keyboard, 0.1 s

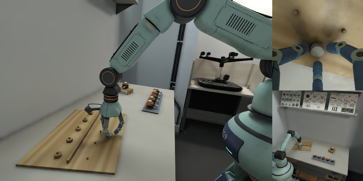R -85 356 517, 1 100 0, 18 0 98, 34, tips 0 -25 146, 22 13 147, -22 13 147. Base. Camera 391, 2 29 96, 100 -9 0

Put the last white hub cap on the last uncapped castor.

> f4
